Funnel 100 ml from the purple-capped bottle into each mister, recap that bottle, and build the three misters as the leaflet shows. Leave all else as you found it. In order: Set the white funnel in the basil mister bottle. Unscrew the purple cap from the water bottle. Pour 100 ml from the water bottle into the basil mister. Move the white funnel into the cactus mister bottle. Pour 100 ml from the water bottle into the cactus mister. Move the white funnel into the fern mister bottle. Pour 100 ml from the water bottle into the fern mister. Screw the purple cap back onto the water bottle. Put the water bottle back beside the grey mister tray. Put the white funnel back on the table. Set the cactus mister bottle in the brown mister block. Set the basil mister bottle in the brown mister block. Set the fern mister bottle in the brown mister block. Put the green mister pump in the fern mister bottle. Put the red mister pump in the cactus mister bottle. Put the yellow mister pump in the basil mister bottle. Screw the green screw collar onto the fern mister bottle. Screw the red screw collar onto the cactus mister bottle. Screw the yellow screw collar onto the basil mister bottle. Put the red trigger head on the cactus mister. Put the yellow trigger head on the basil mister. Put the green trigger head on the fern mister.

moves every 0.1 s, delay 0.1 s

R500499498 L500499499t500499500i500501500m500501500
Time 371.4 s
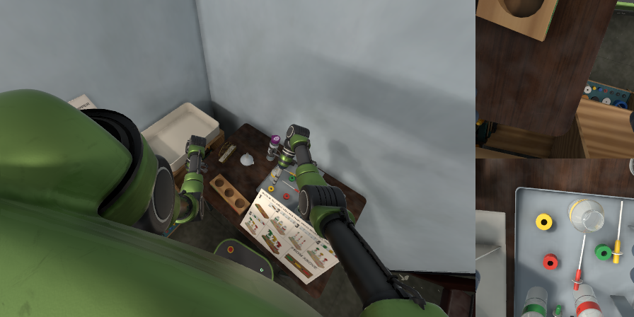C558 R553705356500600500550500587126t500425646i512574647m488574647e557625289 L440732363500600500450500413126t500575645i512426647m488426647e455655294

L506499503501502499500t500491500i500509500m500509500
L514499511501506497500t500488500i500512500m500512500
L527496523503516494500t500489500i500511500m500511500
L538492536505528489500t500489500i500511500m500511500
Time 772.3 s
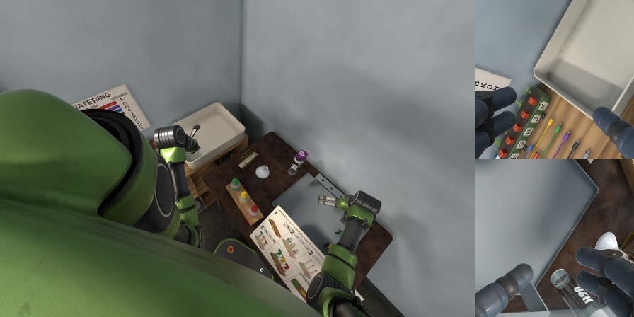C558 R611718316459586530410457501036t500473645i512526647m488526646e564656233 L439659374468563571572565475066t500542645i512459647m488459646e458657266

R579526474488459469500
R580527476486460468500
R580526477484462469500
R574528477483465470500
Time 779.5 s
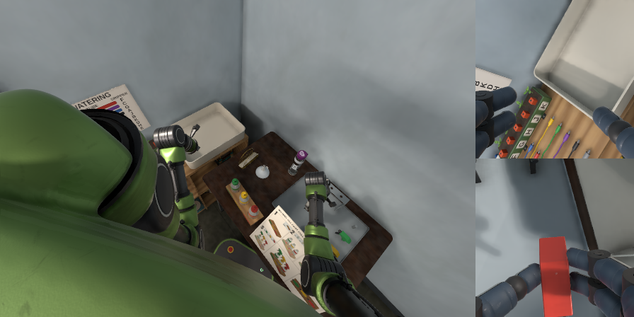C558 R590723313499591459414478455017t500483644i512517646m488516646e559654244 L439659374468563571572565475066t500542645i512459647m488459646e458657266

R408478517501501500500
R409476515503500499500
R409474513505499498500
R409472511508498497500
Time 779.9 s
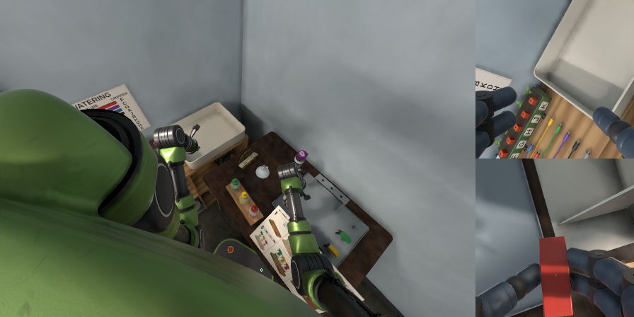C558 R558715319500592461413481455017t500483644i512517646m488516646e550653247 L439659374468563571572565475066t500542645i512459647m488459646e458657266

R409471509510497496500
R411473505512496496500
R415477501513495495500
R428487498512495495500
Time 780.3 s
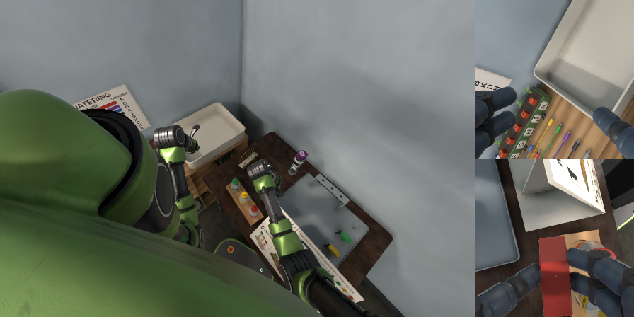C558 R534708321505595470414489450017t500483644i512517646m488516646e544652247 L439659374468563571572565475066t500542645i512459647m488459646e458657266

R444497496511495496500t500521491i500478490
R465507496
R481512496505498499500
R492510497
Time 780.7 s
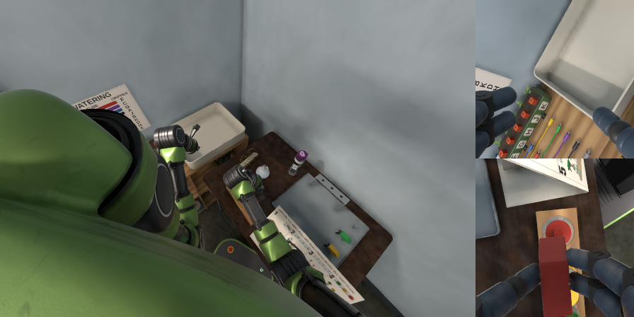C558 R516707321511598482416500445017t500483644i512517646m488516646e537652246 L439659374468563571572565475066t500542645i512459647m488459646e458657266

R497506498
hold
hold
hold
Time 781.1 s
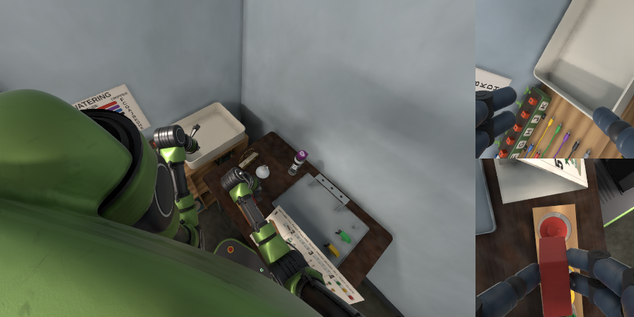C558 R515709321511598483416500445017t500483644i512517646m488516646e537652245 L439659374468563571572565475066t500542645i512459647m488459646e458657266

hold
hold
R501500498
hold
